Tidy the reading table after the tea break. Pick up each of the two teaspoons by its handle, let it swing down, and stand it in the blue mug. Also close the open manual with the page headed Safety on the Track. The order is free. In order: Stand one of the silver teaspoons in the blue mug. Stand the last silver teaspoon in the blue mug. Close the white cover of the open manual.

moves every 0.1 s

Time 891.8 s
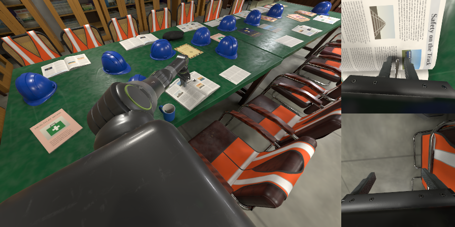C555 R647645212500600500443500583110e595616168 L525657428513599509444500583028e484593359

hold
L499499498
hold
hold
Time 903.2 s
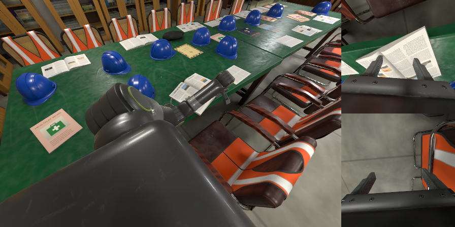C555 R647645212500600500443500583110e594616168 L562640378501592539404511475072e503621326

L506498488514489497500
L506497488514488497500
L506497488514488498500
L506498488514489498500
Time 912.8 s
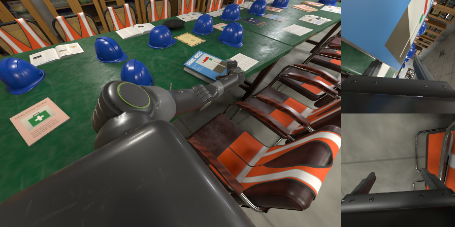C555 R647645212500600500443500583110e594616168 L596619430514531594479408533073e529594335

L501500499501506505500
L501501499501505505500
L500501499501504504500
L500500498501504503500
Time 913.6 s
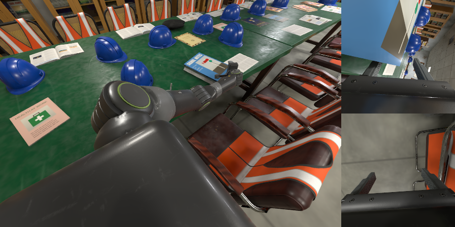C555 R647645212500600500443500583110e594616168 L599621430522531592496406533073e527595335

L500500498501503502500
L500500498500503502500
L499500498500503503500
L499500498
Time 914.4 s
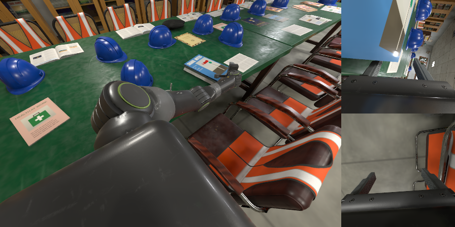C555 R647645212500600500443500583110e594616168 L600623429526531591503405532073e527596335

hold
L502498494
L507497490
L509497487
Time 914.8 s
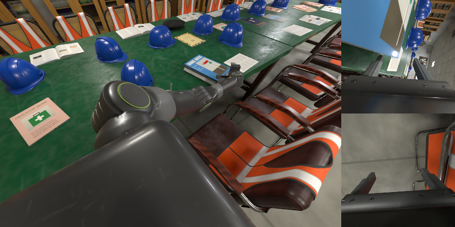C555 R647645212500600500443500582110e594616168 L602622427526531591503405531072e529595334

L509497485
L509491481
L508484476
L503478470
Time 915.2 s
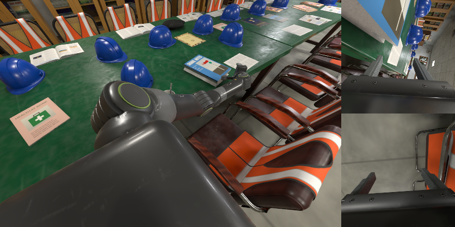C555 R647645212500600500444500583110e594616168 L607617418526531591503405531072e530598330

L497472465
L493469463
L490468463500500500500
L489470465
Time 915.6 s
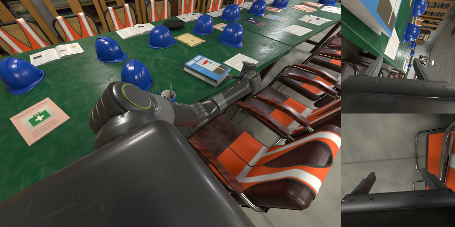C555 R647645212500600500444500583110e594616168 L604604402526532591503405532072e527608323

L491474468
L493479476
L495485484
L496493492
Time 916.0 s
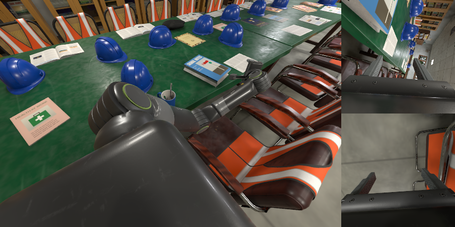C555 R647645212500600500443500583110e594616168 L602597393526532591503405532072e527611317

hold
hold
hold
hold
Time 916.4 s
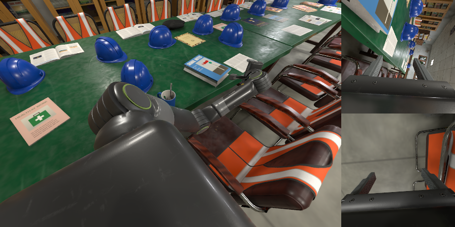C555 R647645212500600500443500582110e594616168 L602596392526531591503405532072e527611316

hold
L499499500
hold
hold
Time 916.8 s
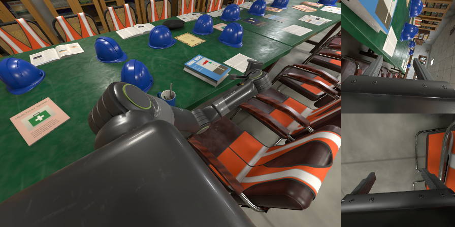C555 R647645212500600500443500583110e594616168 L602596392526531591503405532072e527611316

done
